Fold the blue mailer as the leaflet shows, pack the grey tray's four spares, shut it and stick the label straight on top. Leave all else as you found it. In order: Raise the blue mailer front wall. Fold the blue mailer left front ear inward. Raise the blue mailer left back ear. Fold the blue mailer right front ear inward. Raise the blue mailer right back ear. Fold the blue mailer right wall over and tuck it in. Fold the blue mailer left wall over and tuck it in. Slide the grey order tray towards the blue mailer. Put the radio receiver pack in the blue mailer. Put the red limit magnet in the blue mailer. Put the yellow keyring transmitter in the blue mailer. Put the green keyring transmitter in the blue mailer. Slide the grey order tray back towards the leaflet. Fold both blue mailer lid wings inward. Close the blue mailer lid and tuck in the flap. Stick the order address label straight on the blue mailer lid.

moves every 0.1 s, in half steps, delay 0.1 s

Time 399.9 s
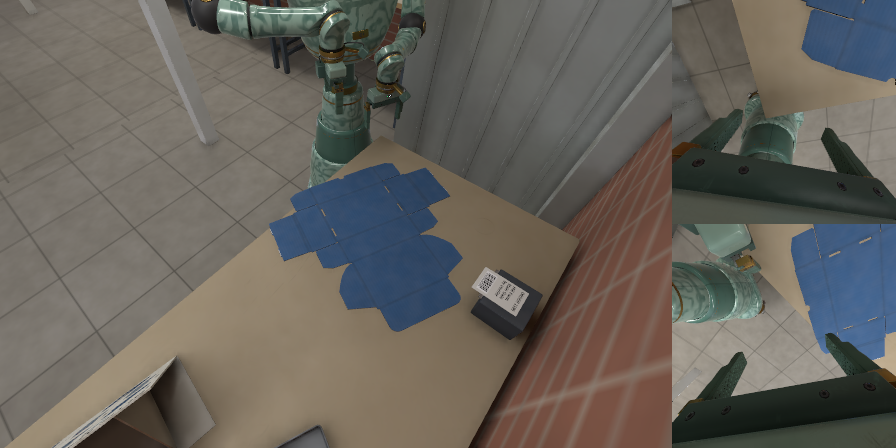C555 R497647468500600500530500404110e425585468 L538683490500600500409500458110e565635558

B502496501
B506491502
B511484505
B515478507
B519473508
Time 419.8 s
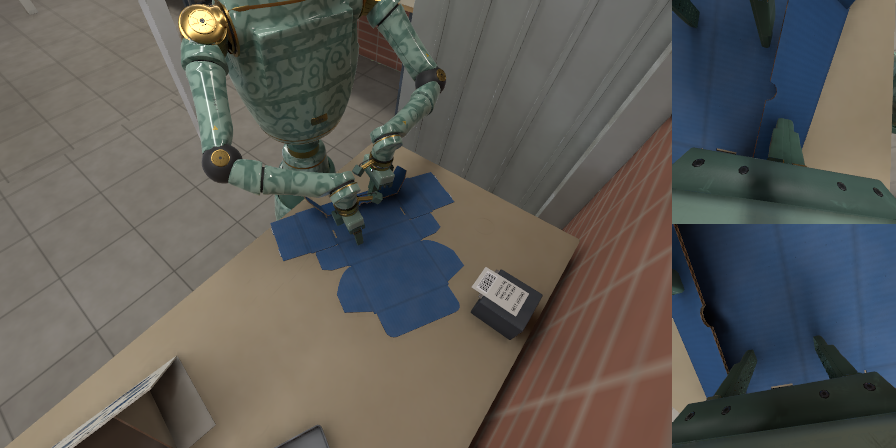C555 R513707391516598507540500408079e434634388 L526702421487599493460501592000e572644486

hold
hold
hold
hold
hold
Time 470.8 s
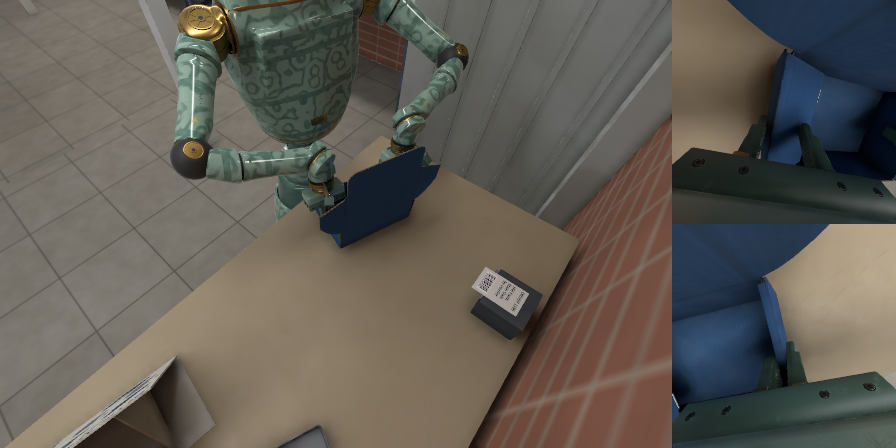C555 R494698394510598482413500451009e423623381 L542695421496598482412488454044e585631490

L526542514495496455500
L530528517478496444508
L526518516478498456500
L520512513487500476500
L519512511
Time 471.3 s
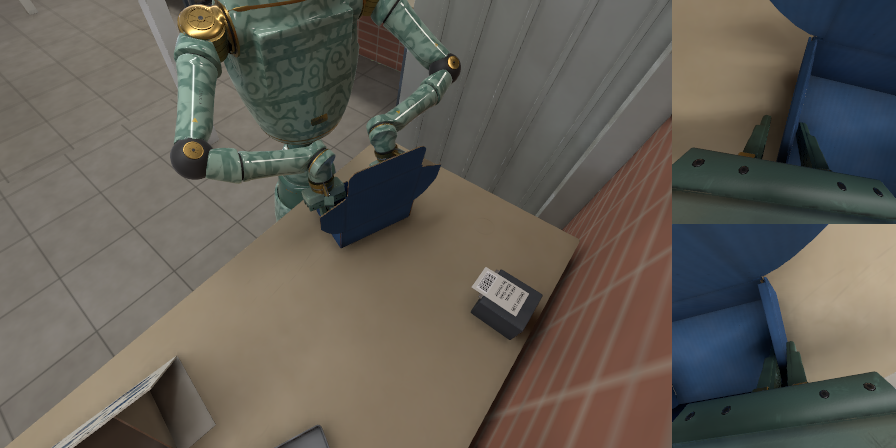C555 R494698394511598482413501451009e423623381 L547702424532591473415515450037e581635489

L515514510
L513518508
L511522508502498498497
L511524506
L511528508503500496494
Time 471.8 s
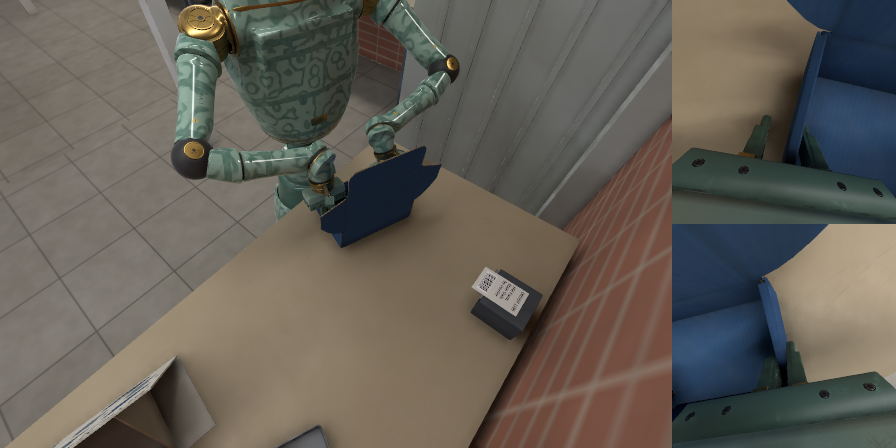C555 R494698394511598482413501451009e423623381 L548704425533590471415515450036e581636490

L511528506
L515528508
hold
L515524508
hold
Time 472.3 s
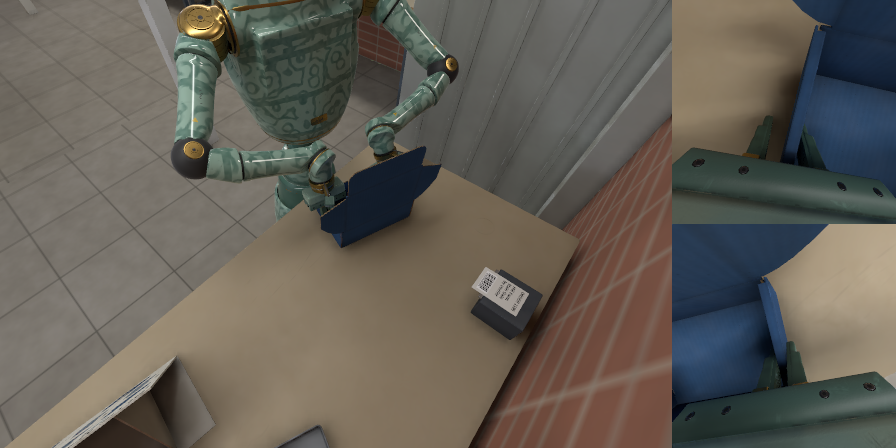C555 R494698394511598482413501451009e423623381 L548705424532590471414514450031e581637490

L515524508503498494500
L515524508503498494509
L515526508
hold
L513526506
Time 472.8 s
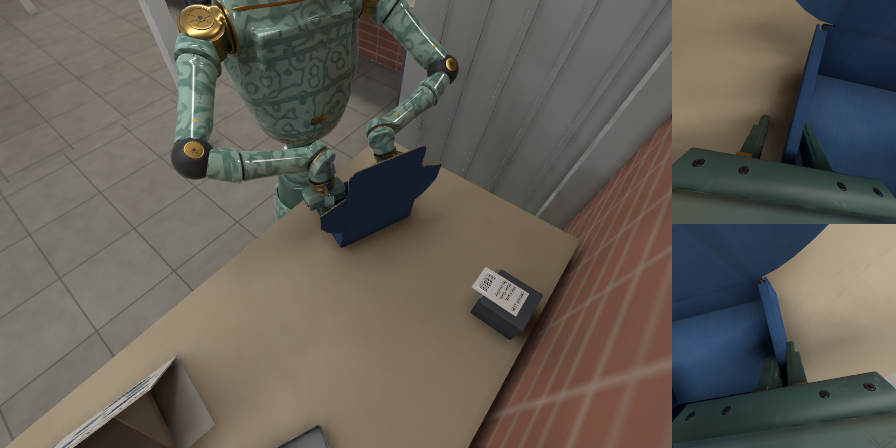C555 R494698394511598482413501451009e423623381 L548705425532591473415515450040e580637490

L510522503
L502500500
L490472501497500495496e501494492
L474436508e505484491
L469408518496506497500e513474494
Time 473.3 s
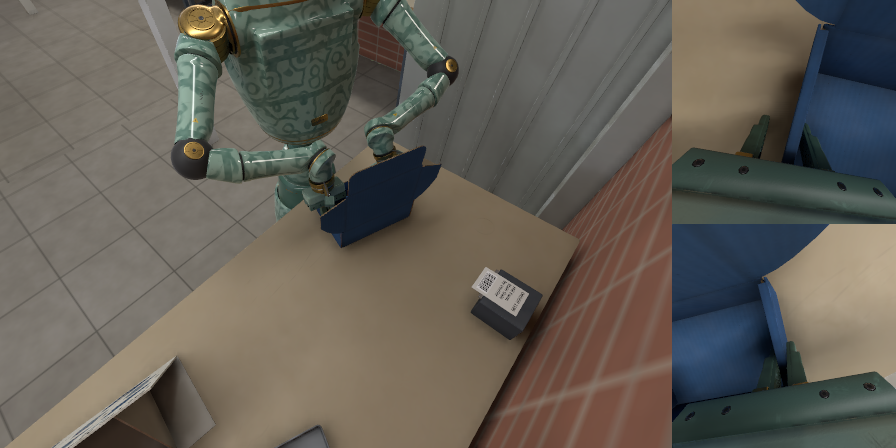C555 R494698394511598482413501451009e423623381 L547701425534590474416517449036e581635488

R498504498 L489406523502522502500
L517416521505540505500
L546426517509558505500
R498502500 L561430513511572506500
L567430512511578508500
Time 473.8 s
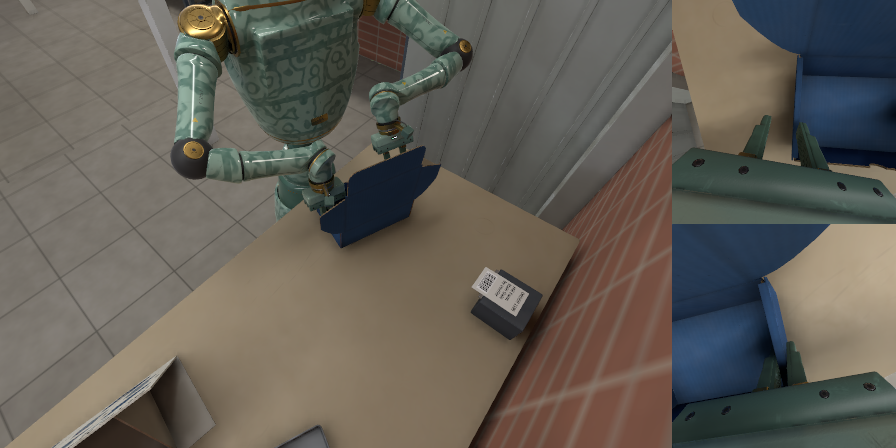C555 R494698394510598482413501451009e423623381 L550679430522592468403516480036e593621500

L567428512511578508500
L565426512511576508500
L563424509511576508503
L559422509511576508500
L555422508511576508500
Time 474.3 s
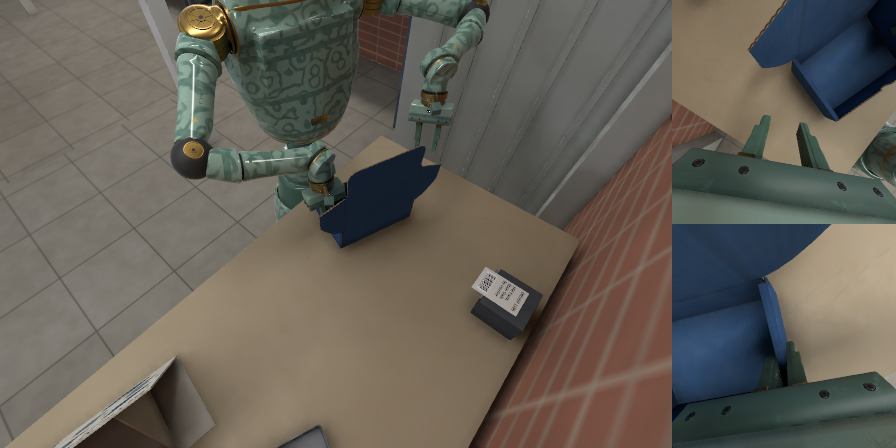C555 R494698394510598482413501452009e423623381 L567660434494596472413509549039e600605517

L553420508511576508500
L549424507509572507500
L532452505505546505500
L512482502504518503500
L500498502502504500500
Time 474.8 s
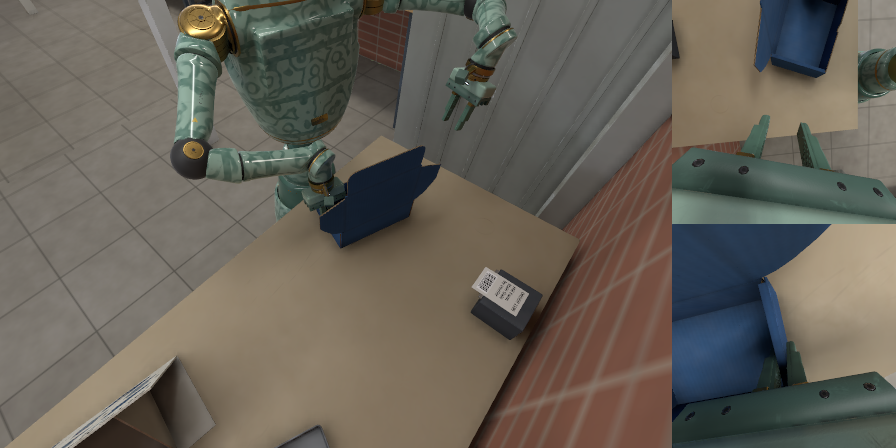C555 R494698394510598482413501452009e423623381 L579644436477596487452500587039e601599515

hold
hold
B500497506
B500492515
B500485527
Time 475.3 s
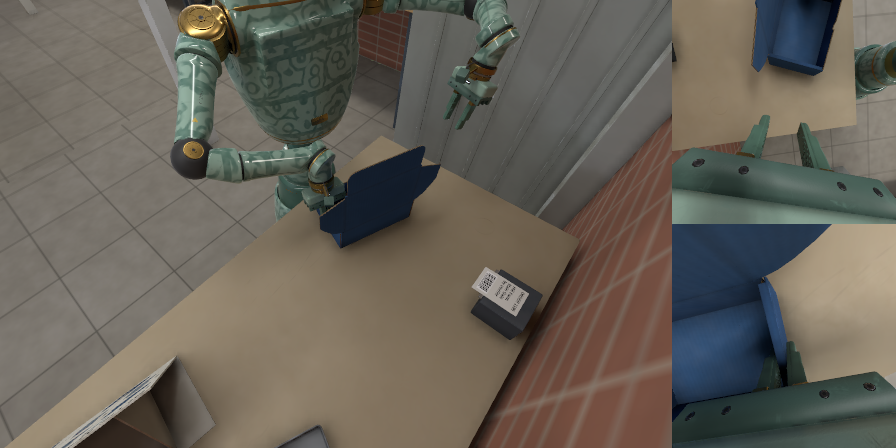C555 R495698394510598482413500451009e424623380 L579644437477596487451500587039e599599517

L498500498 B500479538
B500474548
B500469557
B501465565
B501461572
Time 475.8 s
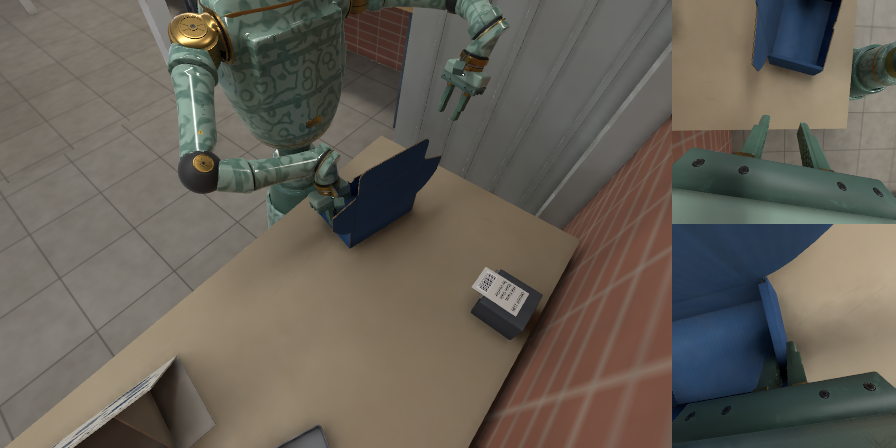C555 R500698393513598484421500439009e431623369 L577644447479596484439500579039e587599528

B501458576
B501457579
B502456581
B502456581
B502457580
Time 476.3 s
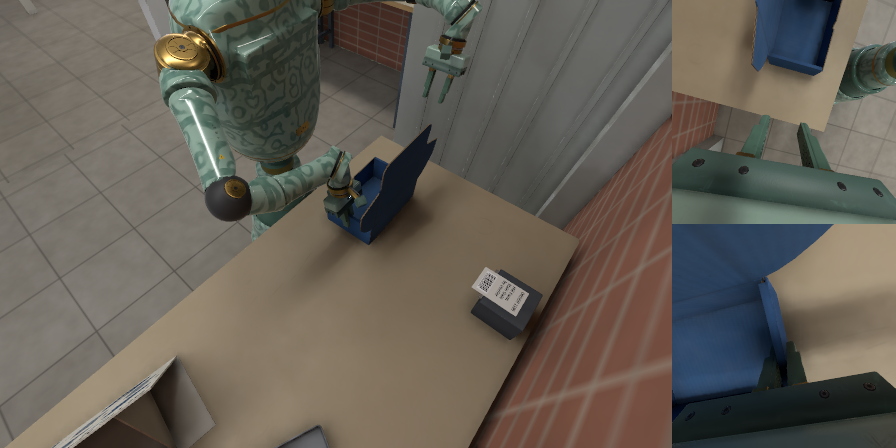C555 R511698392517598489443500418009e456623348 L568644468485596478418500557039e550599550

B501459576
B501462571
B501465564
L501500501 B500469556
B500475546
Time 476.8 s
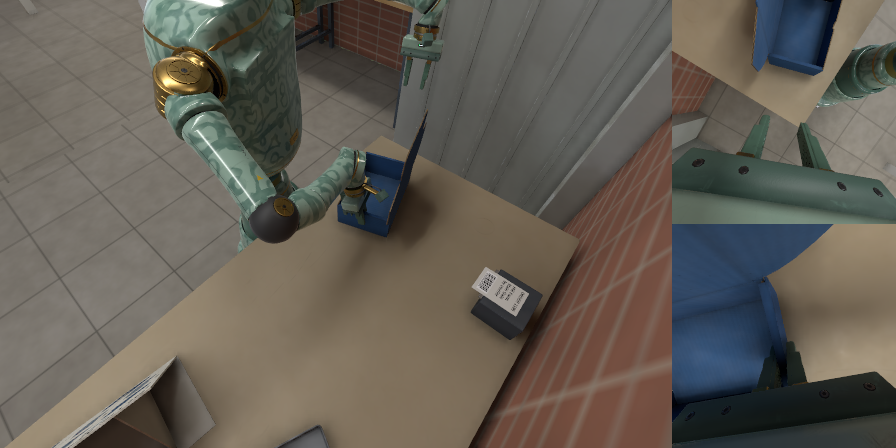C555 R520698395519598493465500406009e474623339 L558644482491597475407500536039e524599556

B500480536
B500486525
B500493514
hold
hold
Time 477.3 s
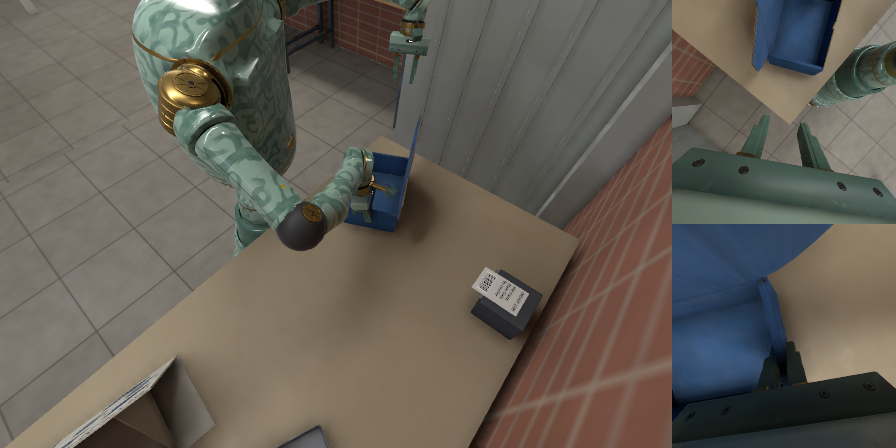C555 R524698397520598495476500403009e485623336 L551644487494597475403500524039e508599558

hold
hold
R499500498
R499500498500500500521
hold
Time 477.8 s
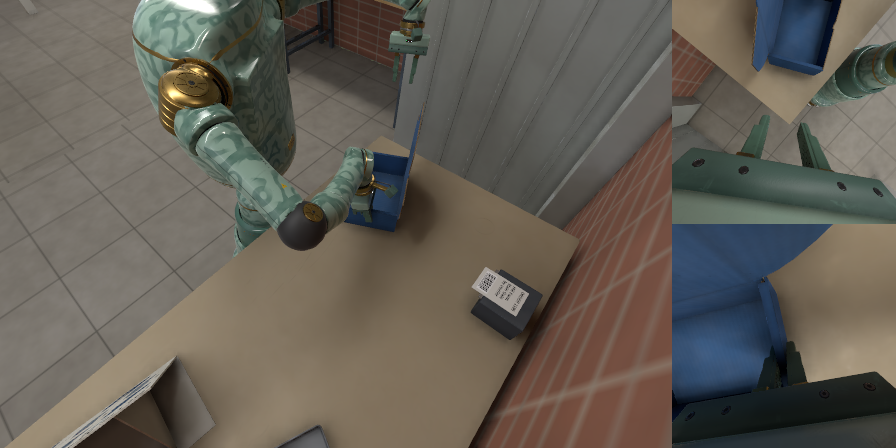C555 R524698397520598496476501403009e485623336 L551644487494597475403500524039e508599558

R500502500
R500500500
R498490501
R490452500
R480416492500498500500
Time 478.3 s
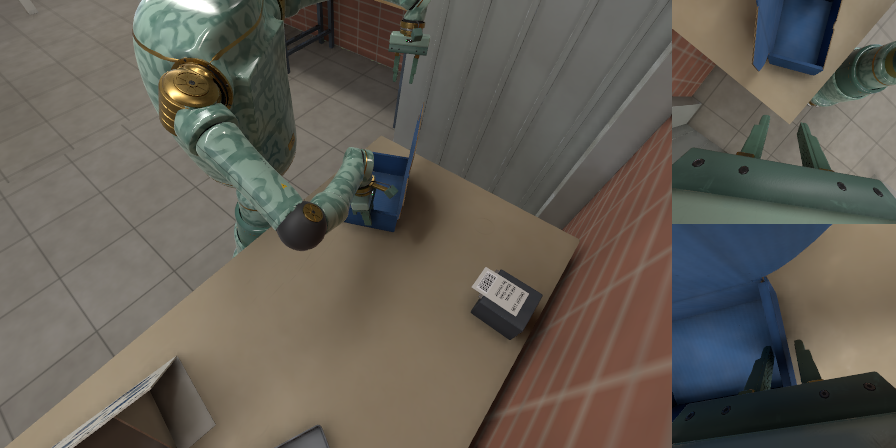C555 R524697397520598495476500403030e485621335 L552644488494597475403500525039e508599558

R471416464499494503500
R465440432498490504500
R461466396499486506500
R459486373500482507503
R459498361500480507500
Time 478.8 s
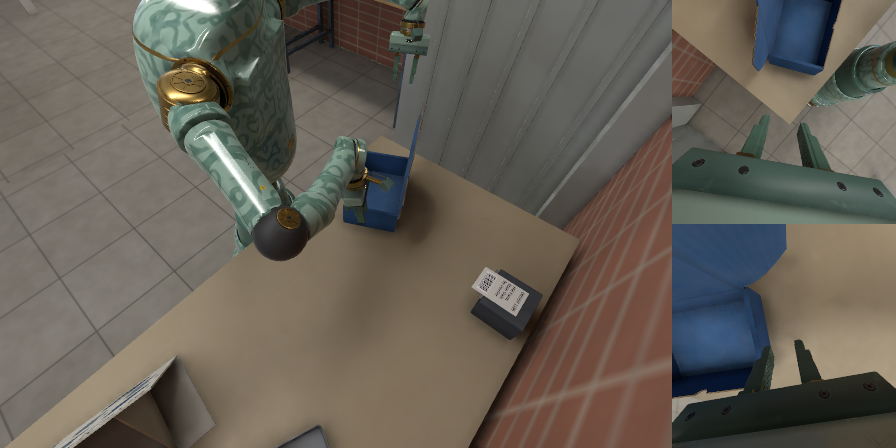C555 R516681380518598497484500401030e469610318 L552644488493596475403500525039e508599558

R460502363497480507500
R461502364497482507500
R461504364497482507500
R460506363499480506500
R460504363499480506503
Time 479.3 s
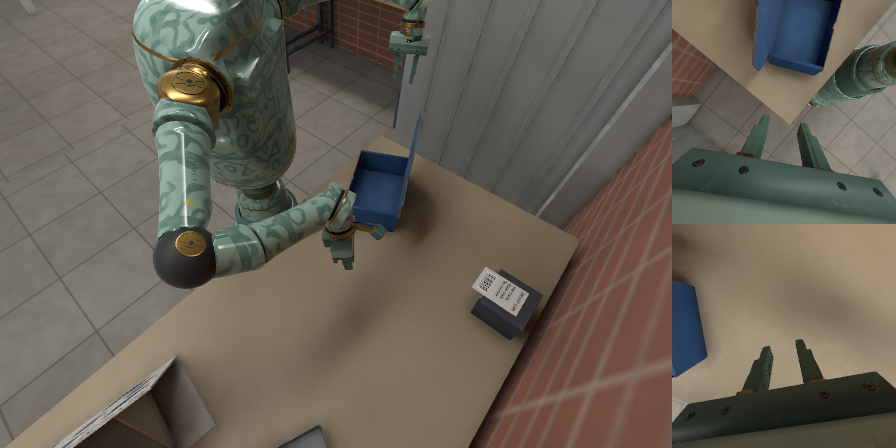C555 R507682348513599499500498400033e445603308 L551644488494596475403500524039e508599558

R461504362497480507500
R461504364498480508500
R461504364500480507500
R460504363499480506500
R460508363497480507500
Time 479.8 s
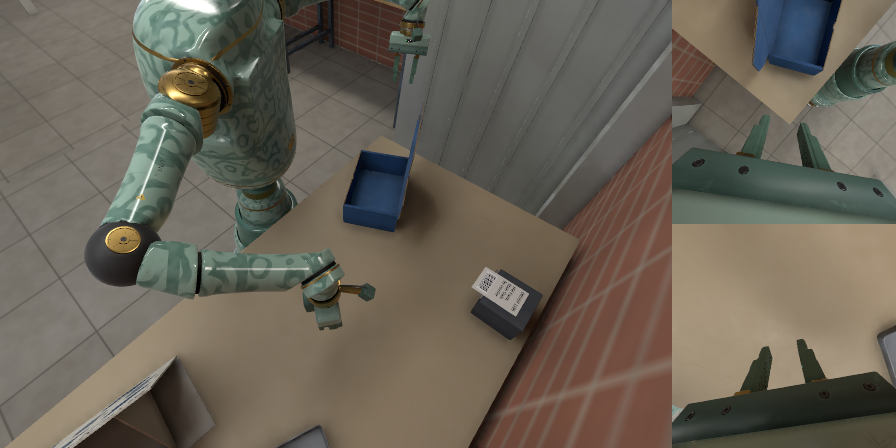C555 R497683312508600501518499402036e428597306 L551644488494596475403500524039e508599558

R462512366497480507500
R464524369499480506503
R466538376499480506504
R468550382497480507500e558534504
R470556392496482505500e575546507
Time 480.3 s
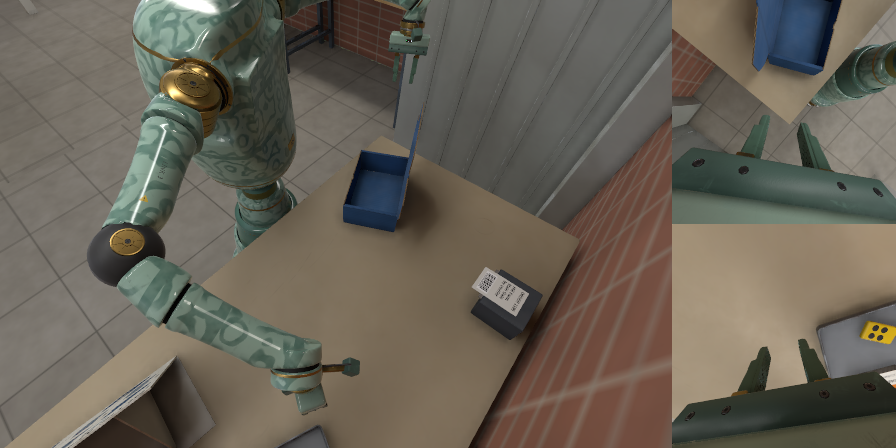C555 R487690274502600502537501407040e434601307 L551644487494597475403500524039e508599558

R482538428497488502500e557538509
R492516471e528516505
R501502497
hold
hold
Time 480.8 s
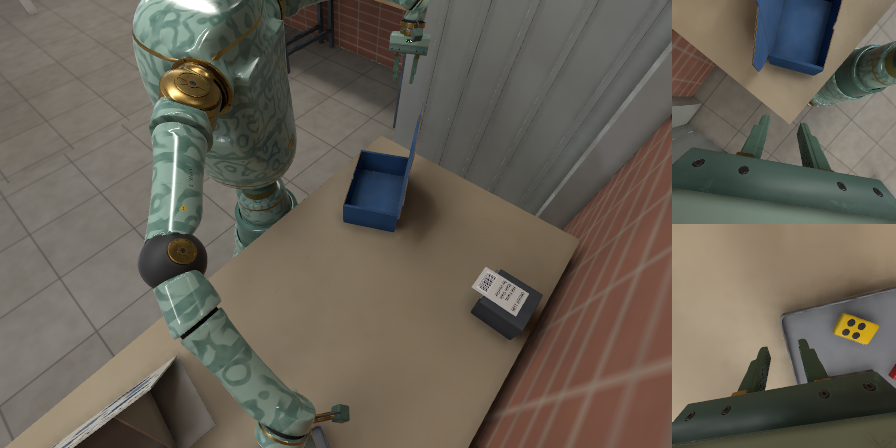C555 R484696261501600500543500410040e442605308 L551644488494597475403500525039e508599558

R497520495
R492540491498500501492
R492548496
R496542498500500500494
R500526500
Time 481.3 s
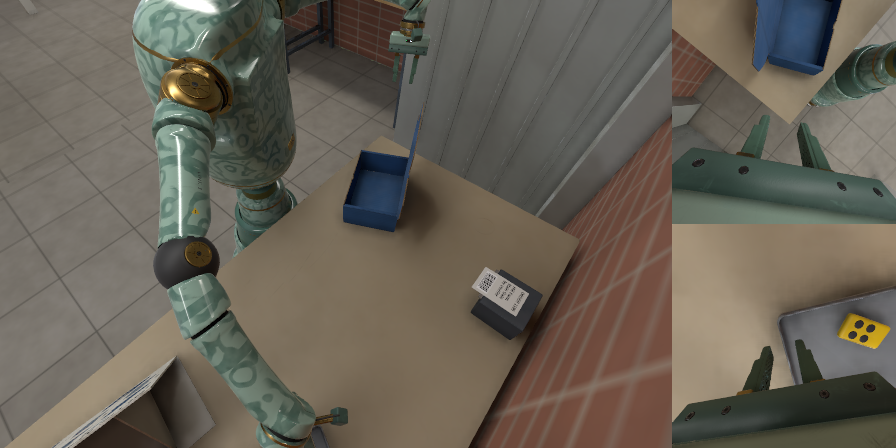C555 R482704260500600500543500410025e447612310 L551644487494597475403500525039e508599558

R500512500500500500474
hold
R500502500
hold
R500500500
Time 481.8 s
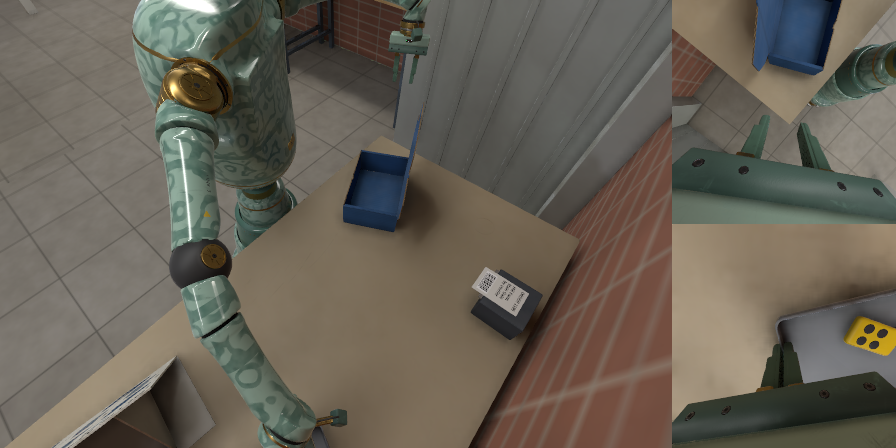C555 R482707260500600500543500410002e448614311 L551644488494597475403500524039e508599558

R506500508
R514500520
R528500541
R542500561500498500500
R553500575
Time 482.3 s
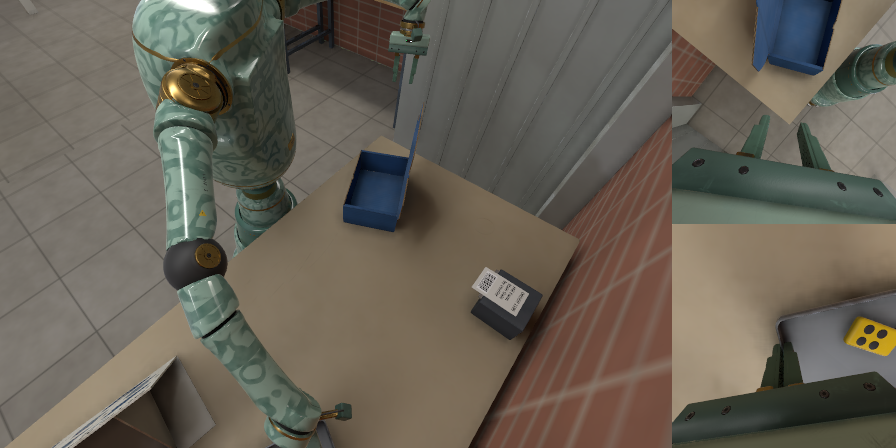C555 R485707264500600500542500409002e446612310 L551644487494597475403500525039e508599558

R556502583
R557502584
R556502585
R551502586e518490502
R545502591
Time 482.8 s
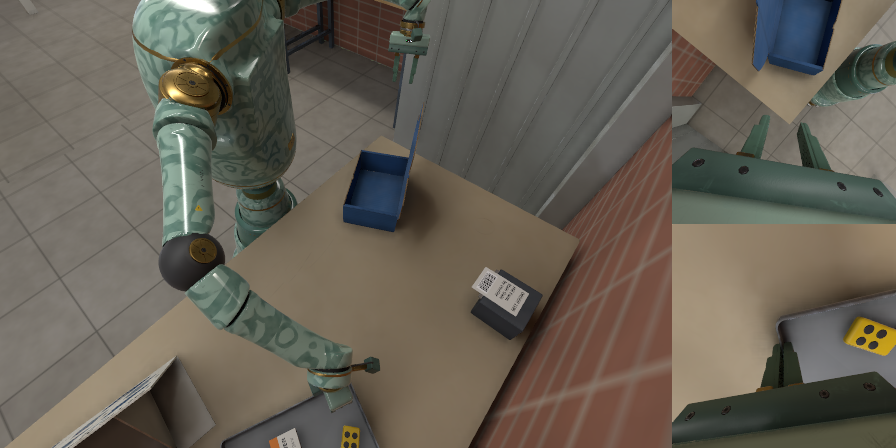C555 R501707287499600499543499410002e449607310 L551644487494597475403500525039e508599558

R538502595
R529502596
R522502596
R517502600
R514502602
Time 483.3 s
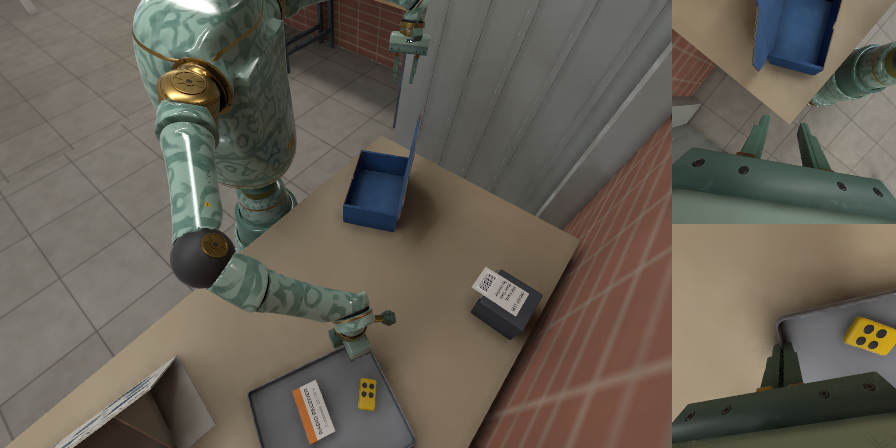C555 R509707311499600499543499410002e453607310 L551644487494597475403500525039e508599558

R514502602
R513502597e528502510
R511502591
R508502572
R505502550502500496523
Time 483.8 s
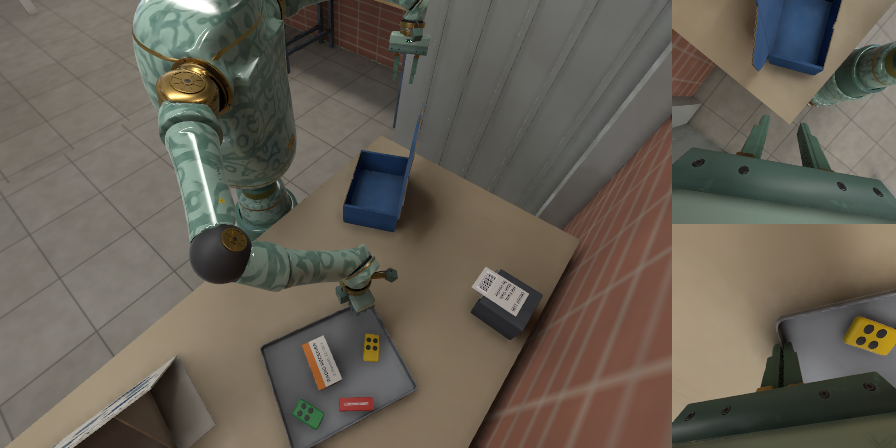C555 R511707333499600499543500410002e459607313 L551644488494597475403500524039e508599558

R502504525
hold
hold
R499496498
R498470497500496500500
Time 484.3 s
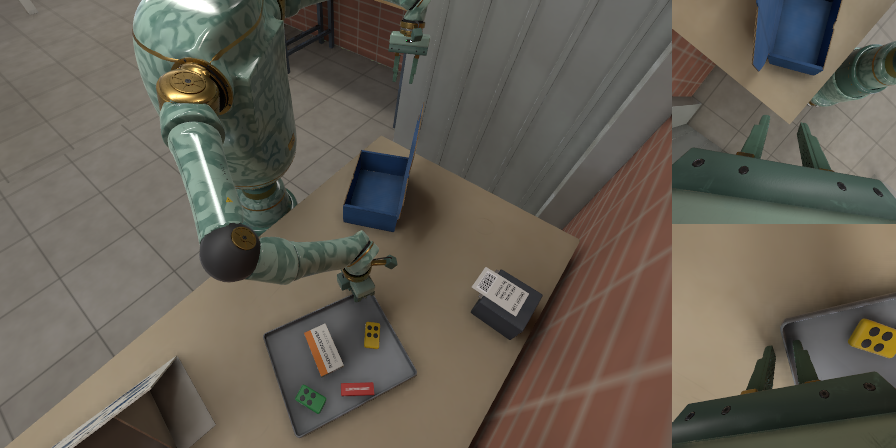C555 R512707340500600500543500410025e461608314 L551644487494597475403500525039e508599558

R497440492500492500500
R492438474500474500500
R483454454501452502510
R474472433501432502500
R470484421500418500511
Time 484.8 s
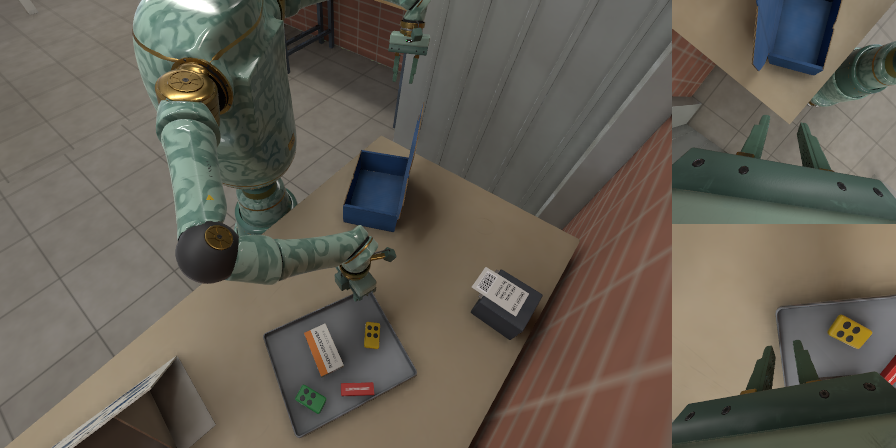C555 R510696335500600500560500420036e454603310 L551644488494596475403500525039e508599558

R467490413500412500500
R467492413500410500512
R467492413498410501500
R467490413498410501523
R468490413500410500500
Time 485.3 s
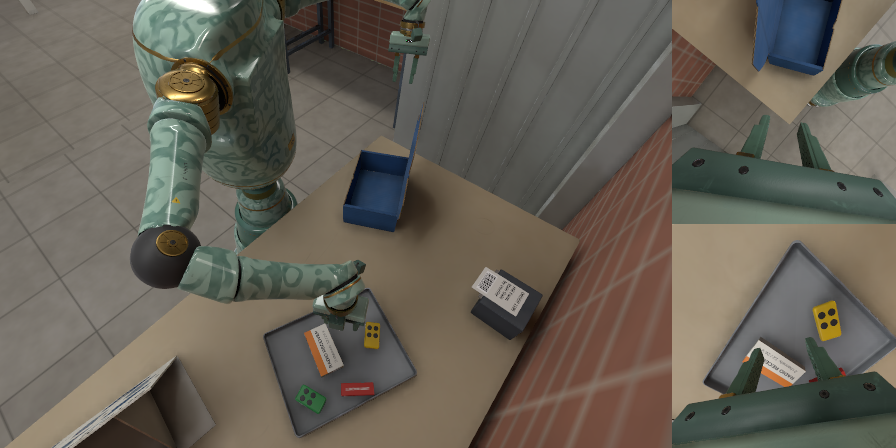C555 R502693311500600500600500493073e439600307 L551644487494596475403500524039e508599558

R470490417500412500500
R478494443500440500500
R491496477500474500500
hold
hold
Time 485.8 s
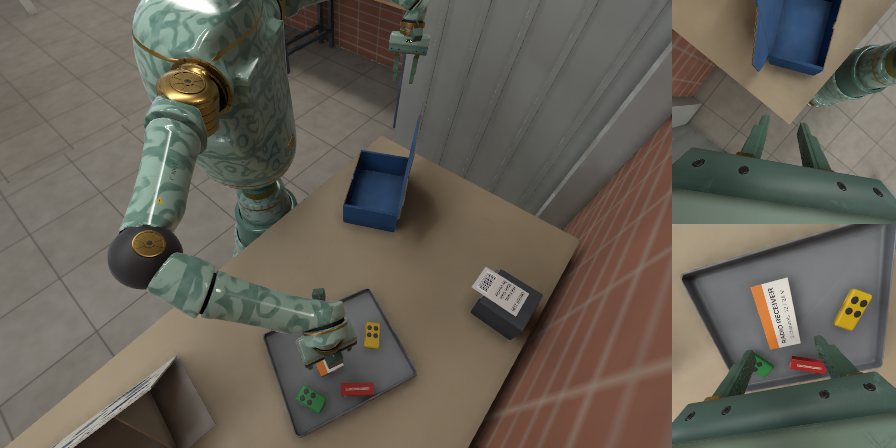C555 R497691296500600501590499544082e435599306 L551644487494597475403500524039e508599558

hold
hold
R484526518498502501500
R472550536
R473564535500502500500e508510502
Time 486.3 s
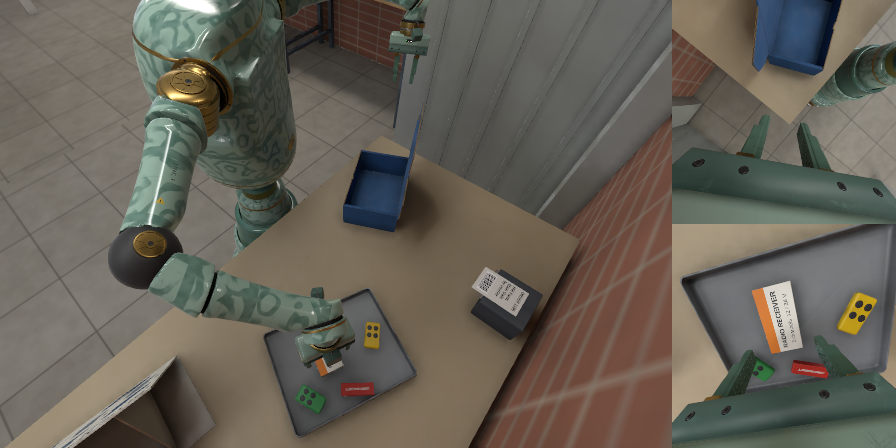C555 R494696300500600500591501543082e435600307 L551644487494597475403500525039e508599558

R487560523e521512503
R495544511
R498526504500500500460
R498510501
R498504501
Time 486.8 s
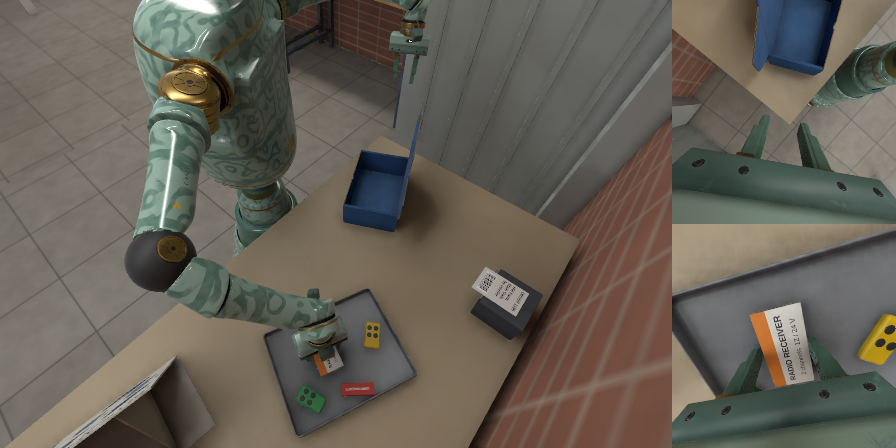C555 R492706303500600500591500542056e439603307 L551644487494597475403500525039e508599558

hold
hold
R502466506500504500500
R504428517500512500500
R513408544500530500500
R522410572500548500500
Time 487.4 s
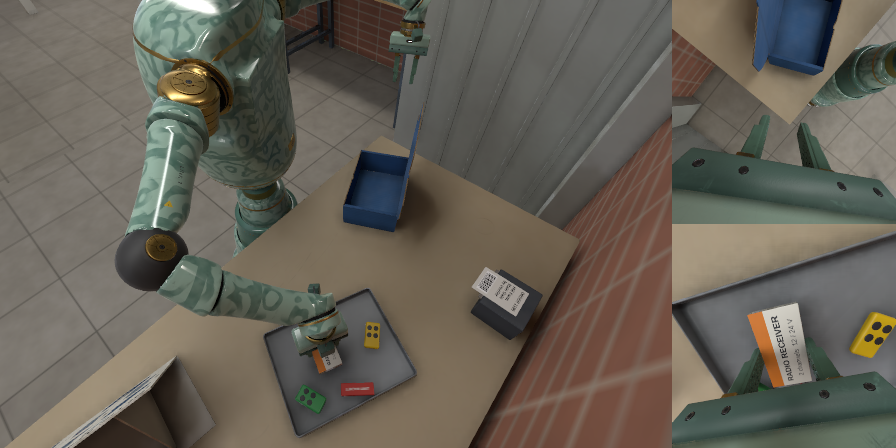C555 R492700304500600500592500538056e435600307 L552644487493597475403500525039e508599558

R530422593500558500500
R533438606500564500500
R537460618500566500500
R538478624502564499500e569504506
R541488627503564501500e588504512
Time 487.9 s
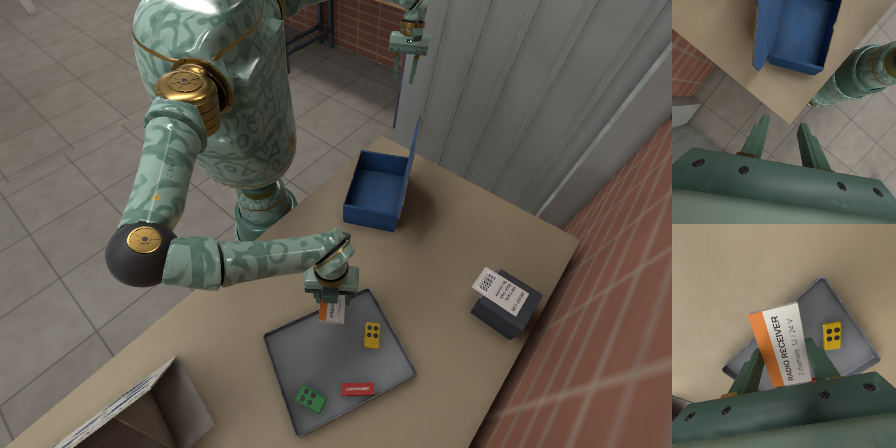C555 R501681332500600499598499482056e441598307 L551644487494597475403500524039e508599558

R542492629503564501500
R539496631500564500500
R539496631500566500500
R540496630502566499500
R542496629502564499500
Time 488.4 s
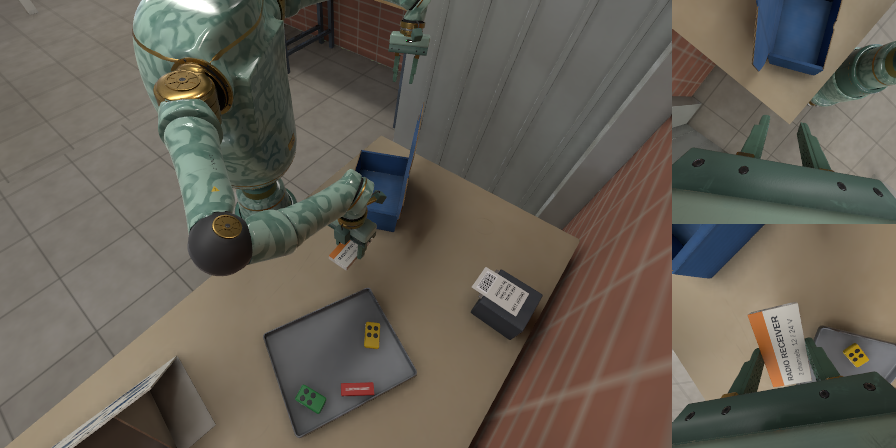C555 R511680366499600499572500430056e469601316 L551644487494597475403500525039e508599558

R542498629502564499500
R543498628502564499500
R543500628501566497500
R545502627501566497500e585496604
R545504627502564499500
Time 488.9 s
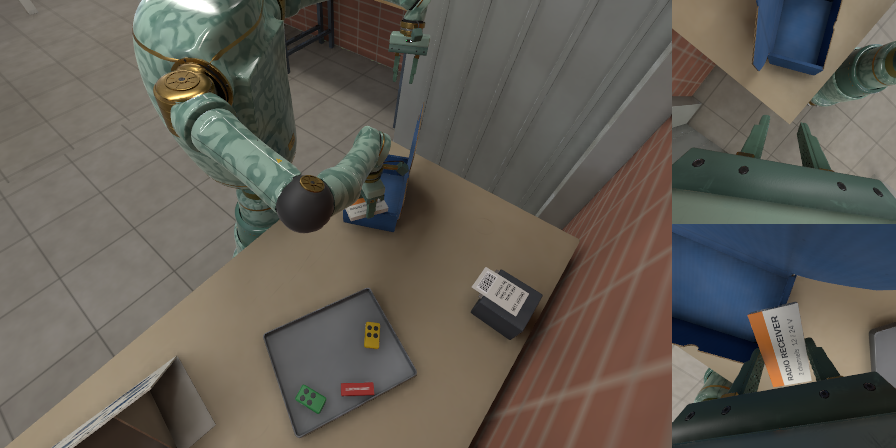C555 R522680399500600499521499402056e496602341 L551644487494597475403500524039e508599558

R543508620502562499500
R535528597502550499500
R526550570502536499500
R514576534503520498500
R505592511
